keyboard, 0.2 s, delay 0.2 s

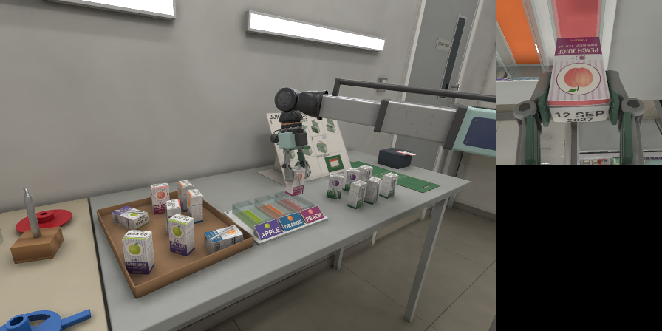R 156 270 751, 14 97 -21, 84 0 55, 46. Base. Camera 386, 1 31 95, 100 -3 0

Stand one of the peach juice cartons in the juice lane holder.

> f15 x3
